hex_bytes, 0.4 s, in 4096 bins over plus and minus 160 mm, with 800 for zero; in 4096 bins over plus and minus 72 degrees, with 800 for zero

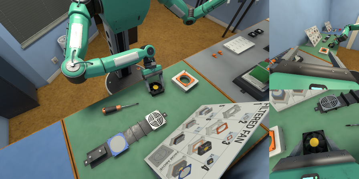R 102 604 425, 25 77 -59, -92 1 -39, 79. L 558 306 751, -43 18 -88, -85 23 47, 110. Base. Camera 630, -3 83 56, 100 4 0

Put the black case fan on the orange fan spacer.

9747EE644800800800514800800800800800800000800800800
